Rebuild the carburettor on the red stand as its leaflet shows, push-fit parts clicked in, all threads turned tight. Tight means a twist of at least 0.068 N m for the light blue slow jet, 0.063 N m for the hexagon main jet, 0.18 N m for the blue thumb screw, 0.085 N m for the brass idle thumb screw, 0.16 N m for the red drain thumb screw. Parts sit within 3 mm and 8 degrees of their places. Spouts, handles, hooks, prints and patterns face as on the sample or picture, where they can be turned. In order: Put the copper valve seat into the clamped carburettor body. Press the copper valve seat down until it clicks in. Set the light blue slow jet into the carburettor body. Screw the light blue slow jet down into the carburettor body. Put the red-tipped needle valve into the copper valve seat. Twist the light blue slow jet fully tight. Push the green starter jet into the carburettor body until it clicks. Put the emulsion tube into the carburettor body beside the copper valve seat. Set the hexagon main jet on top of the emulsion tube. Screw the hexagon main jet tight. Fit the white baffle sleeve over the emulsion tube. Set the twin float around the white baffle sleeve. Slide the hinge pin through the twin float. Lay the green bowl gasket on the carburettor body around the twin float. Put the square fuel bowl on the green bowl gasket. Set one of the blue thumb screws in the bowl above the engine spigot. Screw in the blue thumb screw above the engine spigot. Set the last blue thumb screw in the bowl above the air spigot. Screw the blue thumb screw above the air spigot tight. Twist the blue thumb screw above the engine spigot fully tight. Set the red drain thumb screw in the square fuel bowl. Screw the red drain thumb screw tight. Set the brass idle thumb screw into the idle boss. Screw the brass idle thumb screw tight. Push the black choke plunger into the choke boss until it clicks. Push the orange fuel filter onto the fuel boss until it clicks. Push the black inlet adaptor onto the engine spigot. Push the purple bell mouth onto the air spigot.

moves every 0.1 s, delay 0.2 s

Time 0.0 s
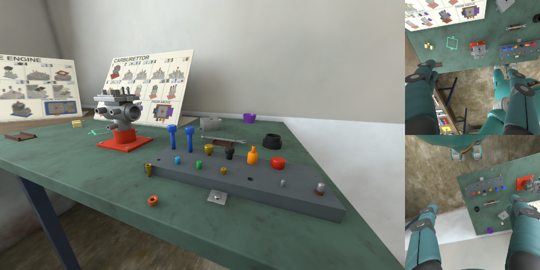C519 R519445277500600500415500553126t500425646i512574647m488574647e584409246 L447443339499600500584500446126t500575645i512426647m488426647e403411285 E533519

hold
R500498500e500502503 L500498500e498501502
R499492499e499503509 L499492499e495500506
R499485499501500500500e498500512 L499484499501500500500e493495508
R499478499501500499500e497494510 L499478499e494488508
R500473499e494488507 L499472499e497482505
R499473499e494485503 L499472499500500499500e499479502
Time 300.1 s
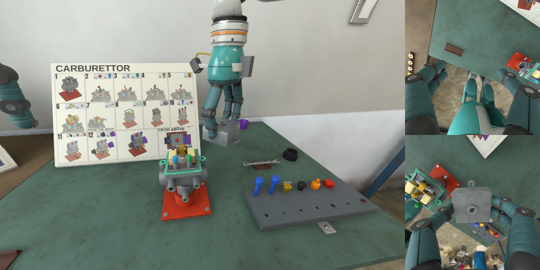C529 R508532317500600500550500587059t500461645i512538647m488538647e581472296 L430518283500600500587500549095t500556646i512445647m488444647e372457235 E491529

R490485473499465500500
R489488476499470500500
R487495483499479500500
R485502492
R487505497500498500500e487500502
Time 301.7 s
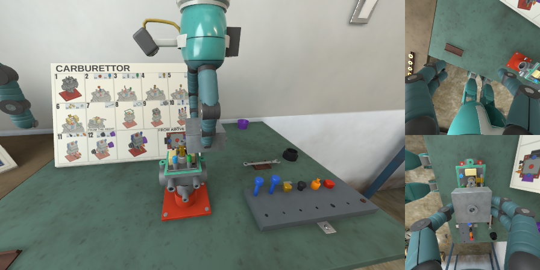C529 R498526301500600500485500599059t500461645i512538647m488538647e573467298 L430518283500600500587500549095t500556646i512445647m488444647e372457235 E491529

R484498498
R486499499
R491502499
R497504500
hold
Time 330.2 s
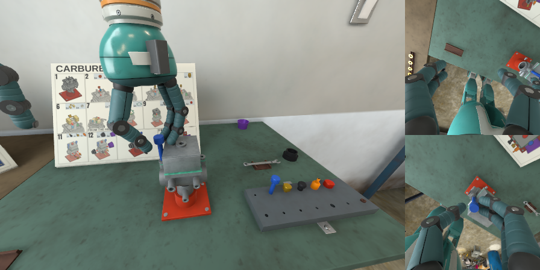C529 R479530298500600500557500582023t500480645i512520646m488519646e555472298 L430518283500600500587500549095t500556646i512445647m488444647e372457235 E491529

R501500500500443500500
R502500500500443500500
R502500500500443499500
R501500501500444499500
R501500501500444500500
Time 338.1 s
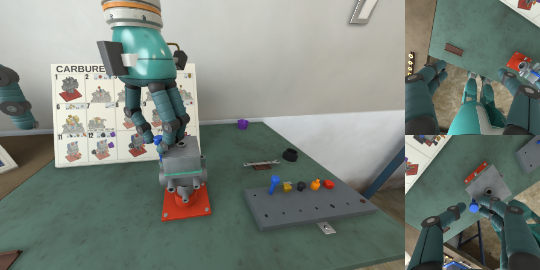C529 R479530299500600500592500461023t500479646i512520647m488519647e555474298 L430518283500600500587500549095t500556646i512445647m488444647e372457235 E491529

R500500499500443500500
R501500499501443500500
R501500499501443500500
R501500499500443500500
R501500499500444500500
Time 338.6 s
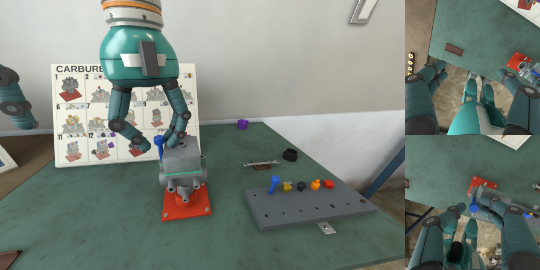C529 R480531298500600500573500569023t500479646i512520647m488519647e555472298 L430518283500600500587500549095t500556646i512445647m488444647e372457235 E491529

R501500500500444500500
R501500500500443499500
R501500500500443499500
R501500500500444500500
R501500501500443500500
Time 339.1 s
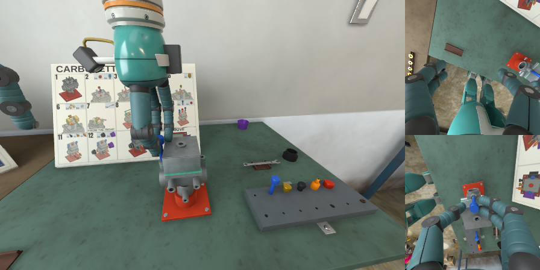C529 R480531298500600500476500597023t500479646i512520647m488519646e555471298 L430518283500600500587500549095t500556646i512445647m488444647e372457235 E491529

R502500501500444500500
R501500501500444500500
R501500501500456500500
R500500501500478500500
R500500500
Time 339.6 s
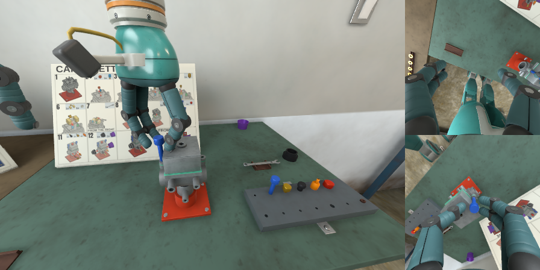C529 R480530298500600500408500539023t500479646i512520647m488519646e556471298 L430518283500600500587500549095t500556646i512445647m488444647e372457235 E491529

hold
hold
Rt500505500i500495500m500495500
hold
Rt500505500i500495500m500495500
Rt500505500i500495500m500495500
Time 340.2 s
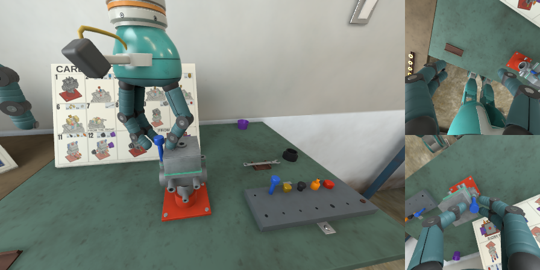C529 R481530298500600500404500529019t500481646i512518647m488517647e556471298 L430518283500600500587500549095t500556646i512445647m488444647e372457235 E491529

Rt500505500i500495500m500495500
Rt500505500i500495500m500495500
Rt500501500i500495500m500500499
Rt500507497i500495498m500494498
Rt500518490i500487493m500485493
Rt500527484i500480489m500477489
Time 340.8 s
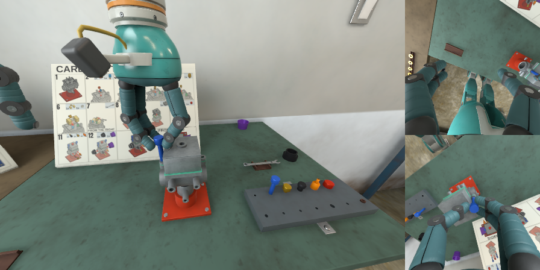C529 R480530298500600500404500529008t500487646i512512647m488513647e556471298 L430518283500600500587500549095t500556646i512445647m488444647e372457235 E491529

R500500500500512500500t500522488i500484492m500482492
R499499499500535500500
R499499499500550500500
R499499499500555500500
R499499500500557500500t500522488m500481492
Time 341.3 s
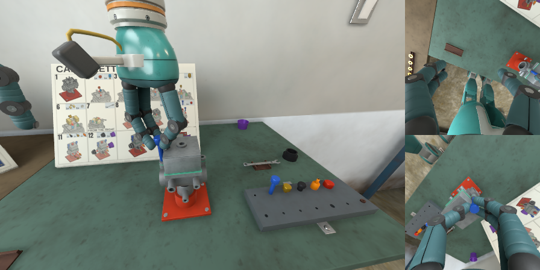C529 R480531298500600500419500559004t500489645i512509646m488511646e556471298 L430518283500600500587500549095t500556646i512445647m488444647e372457235 E491529

R499499500500557500500t500521489m500482492
R499499500500556500500
R499499500500557500500
R499499500500556501500
R500499501500557501500t500522488m500481491
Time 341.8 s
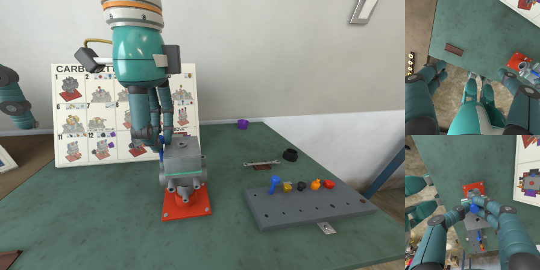C529 R480531298500600500511500599004t500489645i512509646m488511646e555472298 L430518283500600500587500549095t500556646i512445647m488444647e372457235 E491529

R500499501500557500500t500521489m500482492
R500499501500557500500t500522488
R500499500500556500500t500525486i500482492m500479490
R501499500500557501500t500528483i500480490m500477488
R501499500500556501500t500529482i500479489m500476488
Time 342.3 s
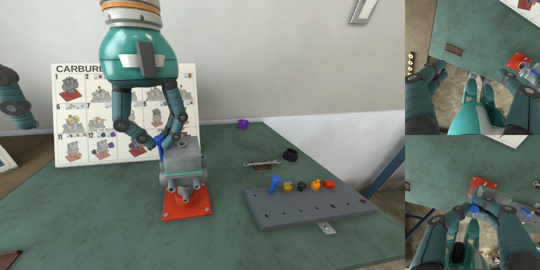C529 R479531298500600500592500539004t500489645i512509646m488511646e555472298 L430518283500600500587500549095t500556646i512445647m488444647e372457235 E491529

R501499500500556500500e500506500
R501499500499557500500
R501499500500557501500
R501499500500557501500
R501499499500556500500
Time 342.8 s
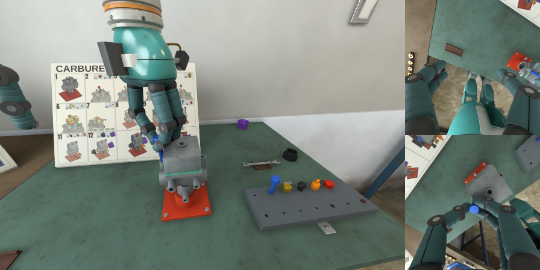C529 R482530299500600500579500439003t500489645i512509645m488511646e558474298 L432517283500600500587500549095t500556646i512445647m488444647e375457235 E491529

R501499499500556500500
R501499499500557500500
R501499499500557501500
R501499499500557501500
R501499498500557500500
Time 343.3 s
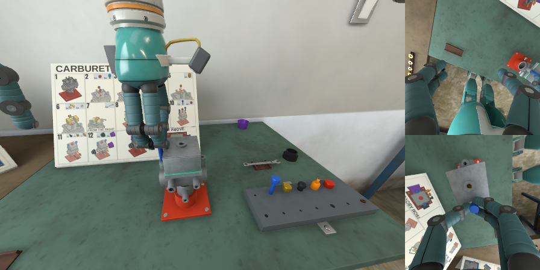C529 R483530299500600500486500401003t500489645i512509645m488511646e558475298 L432517283500600500587500549095t500556646i512445647m488444647e375457235 E491529

R500499498499557500500
R500499499500544500500
R500499499500522500500
Rt500527484i500482491m500478489
Rt500521489i500486494m500482492
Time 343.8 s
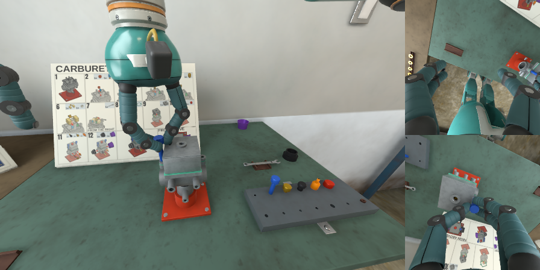C529 R481531299500600500412500452003t500489644i512509645m488511646e555478298 L430518283500600500587500549095t500556646i512445647m488444647e372457235 E491529

Rt500523487i500485493m500481491
Rt500512495i500492497m500490496
Rt500501500i500499500m500499500
Rt500499500i500501500m500501500
Rt500498499i500502499m500502499
Rt500497499i500503499m500503499
Rt500494500i500507500m500506500
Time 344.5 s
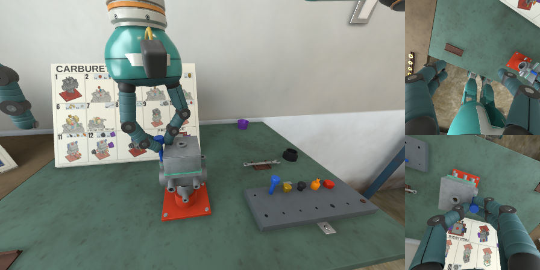C529 R481530299500600500412500452007t500487645i512510646m488512647e555478298 L430518283500600500587500549095t500556646i512445647m488444647e372457235 E491529

Rt500493500i500509500m500507500
Rt500495501i500510501m500506501
Ri500504501m500503501
Rm500500501
R500500500500488500500m500499500
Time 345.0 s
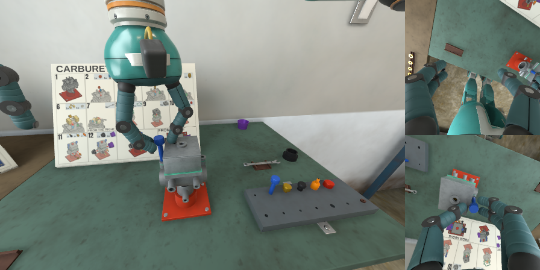C529 R480530299500600500412500452021t500480645i512518646m488519646e555478298 L430518283500600500587500549095t500556646i512445647m488444647e372457235 E491529

R500500501500465500500i500499500
R499500501500449500500
R499500501500445500500
R499500501500444500500
R499500500500443500500
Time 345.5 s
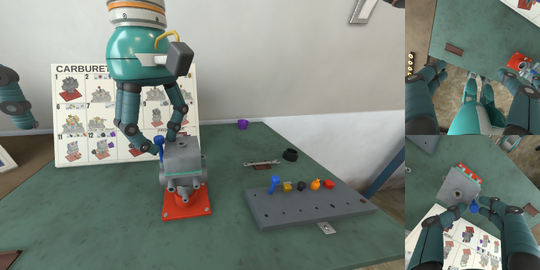C529 R480530299500600500441500419023t500480646i512520647m488519647e555477298 L430518283500600500587500549095t500556646i512445647m488444647e372457235 E491529

R499500500500443500500
R499500500500444500500
R499500500501444500500
R498500499501443500500
R499500499500444500500
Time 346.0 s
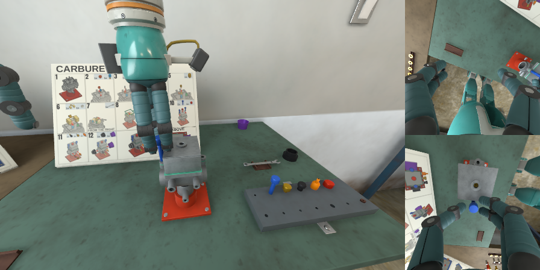C529 R480530299500600500541500409023t500479646i512520647m488519647e555475298 L430518283500600500587500549095t500556646i512445647m488444647e372457235 E491529

R499500499500443499500
R500500499500443499500
R500500498500443500500
R500500499500443500500
R501500499500444500500
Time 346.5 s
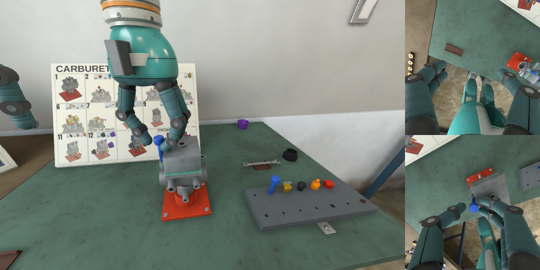C529 R479530299500600500600500491022t500479646i512519647m488519647e554473298 L430518283500600500587500549095t500556646i512445647m488444647e372457235 E491529

R501500499500443500500m500501500
R501500499500444500500
R500500499500443500500
R501500500500443500500
R501500500500444500500
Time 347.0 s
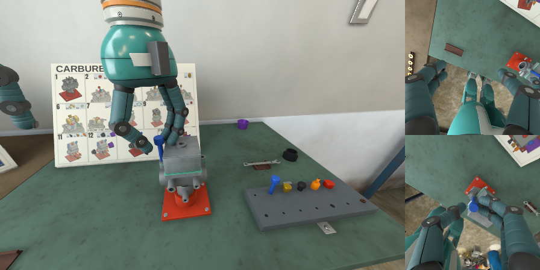C529 R480530298500600500557500582023t500479646i512519647m488519647e555472298 L430518283500600500587500549095t500556646i512445647m488444647e372457235 E491529

R501500500500443500500
R501500500500443500500
R502500501500444500500
R502500501501444500500
R501500501501443500500
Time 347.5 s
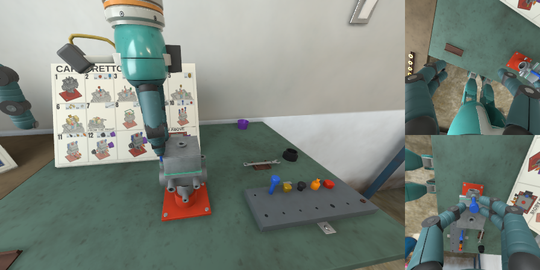C529 R480530298500600500447500585023t500479646i512519647m488519647e556471298 L430518283500600500587500549095t500556646i512445647m488444647e372457235 E491529

R500500501500456499500
R500501500500479499500
R500500500500494500500
R500500500
hold
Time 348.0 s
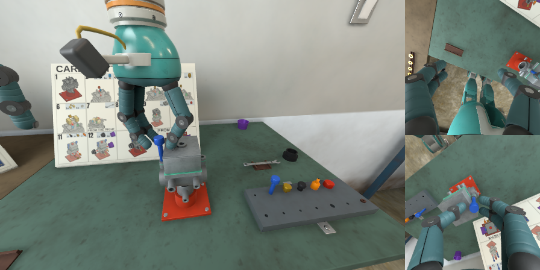C529 R480530298500600500404500530023t500480646i512519647m488519647e556471298 L430518283500600500587500549095t500556646i512445647m488444647e372457235 E491529

Rt500505500i500495500m500495500
hold
Rt500505500i500495500m500495500
Rt500505500i500495500m500495500
Rt500505500i500495500m500495500
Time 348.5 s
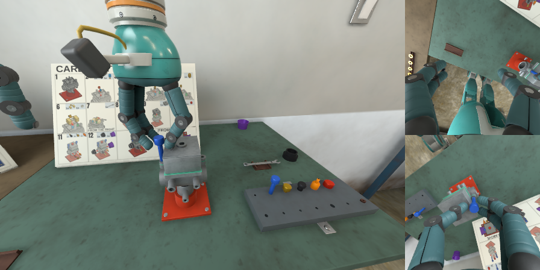C529 R480530298500600500404500529015t500483646i512516647m488516647e556471298 L430518283500600500587500549095t500556646i512445647m488444647e372457235 E491529

Rt500505500i500495500m500495500
Rt500501500i500495500m500499500
Rt500507497i500495498m500494498
Rt500519490i500486493m500485493
Rt500529483i500479488m500476488
R500500500500511500500t500524486i500483491m500480490
R500500500500529500500t500521489i500486493m500483492
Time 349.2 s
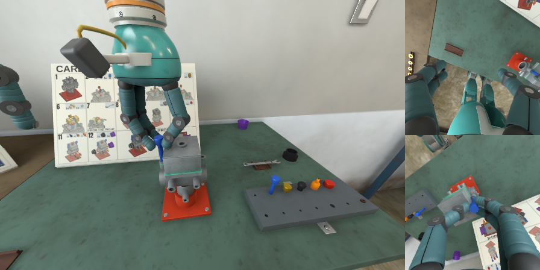C529 R480530298500600500404500529006t500488645i512510647m488512647e556471298 L430518283500600500587500549095t500556646i512445647m488444647e372457235 E491529

R499500499500542500500
R499500499500547500500
R499500500500548501500
R500500500500548500500t500522488m500479490
R502500501500484499500t500523487i500494498m500474488
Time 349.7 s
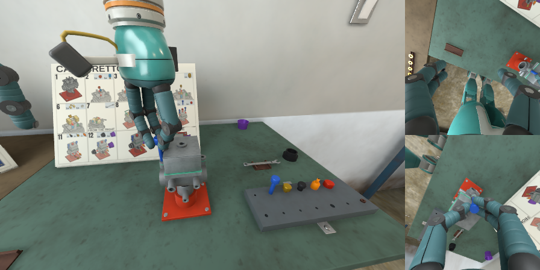C529 R480530298500600500433500574004t500489645i512508645m488513647e556471298 L430518283500600500587500549095t500556646i512445647m488444647e372457235 E491529

Rt500521488i500494497
hold
hold
hold
R502499504500507499500t500524486i500493496m500471486
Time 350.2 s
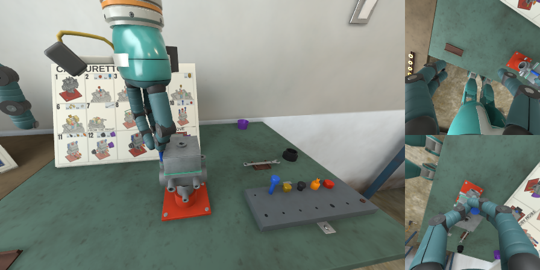C529 R480530297499600500436499577000t500491644i512498641m488515647e555471298 L430518283500600500587500549095t500556646i512445647m488444647e372457235 E491529

R503499506500514499500t500526484i500491495m500469485
R503499506500517500500
R503499505500518500500m500469484
R503499505500518499500
R504500505500518499500
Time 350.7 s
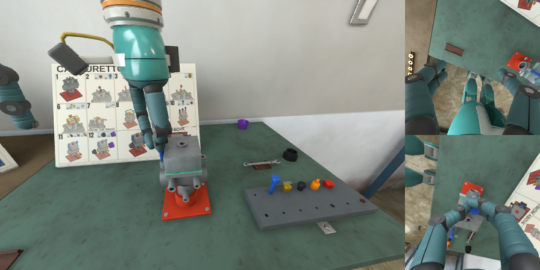C529 R480530298500600500449500586000t500491644i512497640m488515647e555471298 L429518283500600500587500549095t500556646i512445647m488444647e372457235 E491529

R505500505500519499500
R506500505500519499500t500527484i500492496m500469485
R506500504500519498500
R507500504500520497500
R508500504500520497500t500528482i500491495m500469485
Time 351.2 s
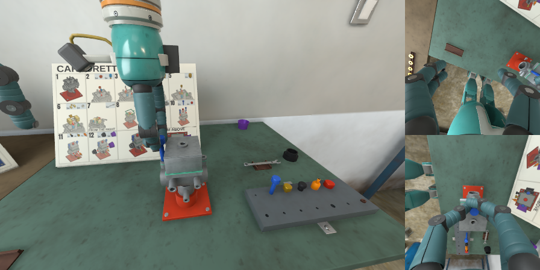C529 R479530298498600500478500598000t500491644i512497640m488516648e556472298 L430518283500600500587500549095t500556646i512445647m488444647e373457235 E491529

R509500503500519498500
R510500502499513497500
R511501502499506497500
hold
hold
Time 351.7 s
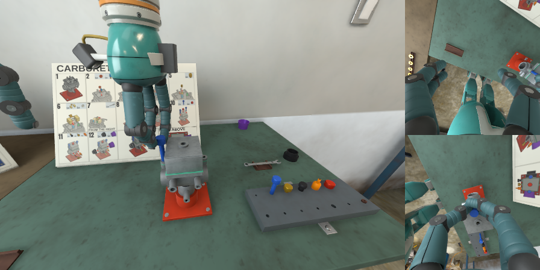C529 R481530298498600500507500600000t500493644i512497641m488515648e558471298 L432517283500600500587500549095t500556646i512445647m488444647e375457235 E491529

R509501502499508498500
R509501502499516498500
R509501501500519498500
R509501501500518498500
R509501500499518499500
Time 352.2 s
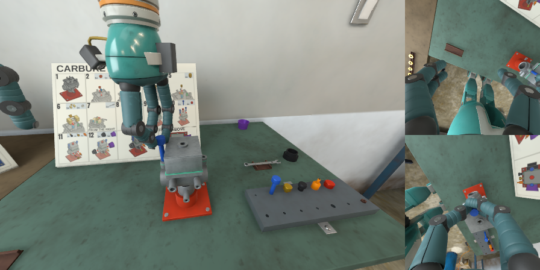C529 R478530298498600500520501598000t500492644i512496641m488516648e555472298 L430518283500600500587500549095t500556646i512445647m488444647e373457235 E491529

R509501500499519499500
R508501500499519499500
R508501499499518498500
R508501498499518499500
R508501498499517499500
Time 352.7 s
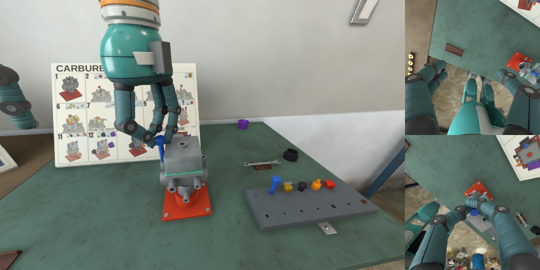C529 R481529299499600500552500585000t500492644i512496641m488516648e558471298 L432517283500600500587500549095t500556646i512445647m488444647e375457235 E491529

R507501497499511499500
hold
hold
R507501497499517499500
R506501497499534499500
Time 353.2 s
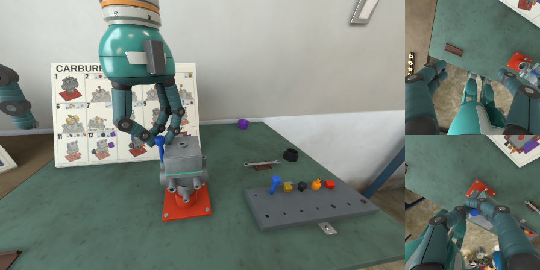C529 R481529299499600501570500571000t500492644i512496640m488516648e558471298 L432517283500600500587500549095t500556646i512445647m488444647e375457235 E491529

R506501497499541500500
R505501496499542500500
R504501495498542500500
R503501495498542500500
R502501495499542501500
